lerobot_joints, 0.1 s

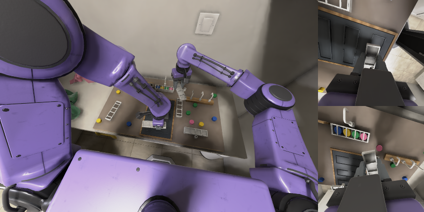R joints 90 17 91 74 -55 -111 70, 565 -42 140, 0 0 -100, 38 -92 0, 35. L joints 152 -12 36 127 -10 -28 -25, 330 44 78, 0 0 -100, -100 -9 0, 35. Torso joints 778. Base. Head 9 59. Camera 117 9 628, 51 8 -86, 15 -99 0
{"right_j1.pos": 90.1, "right_j2.pos": 17.1, "right_j3.pos": 90.8, "right_j4.pos": 73.7, "right_j5.pos": -54.5, "right_j6.pos": -110.7, "right_j7.pos": 70.0, "right_grip.pos": 37, "left_j1.pos": 152.2, "left_j2.pos": -12.4, "left_j3.pos": 35.5, "left_j4.pos": 127.0, "left_j5.pos": -9.9, "left_j6.pos": -28.2, "left_j7.pos": -25.2, "left_grip.pos": 37, "t1.pos": 778.0, "forward.pos": 0.0, "left.pos": 0.0, "turn_left.pos": 0.0, "pan.pos": 8.7, "tilt.pos": 59.0}

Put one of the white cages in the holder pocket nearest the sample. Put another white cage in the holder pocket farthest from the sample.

{"right_j1.pos": 87.4, "right_j2.pos": 12.4, "right_j3.pos": 94.0, "right_j4.pos": 76.0, "right_j5.pos": -56.3, "right_j6.pos": -113.3, "right_j7.pos": 51.7, "right_grip.pos": 33, "left_j1.pos": 150.8, "left_j2.pos": -14.7, "left_j3.pos": 37.6, "left_j4.pos": 126.3, "left_j5.pos": -12.1, "left_j6.pos": -26.7, "left_j7.pos": -27.2, "left_grip.pos": 33, "t1.pos": 780.3, "forward.pos": 0.0, "left.pos": 0.0, "turn_left.pos": 0.0, "pan.pos": 8.7, "tilt.pos": 58.9}
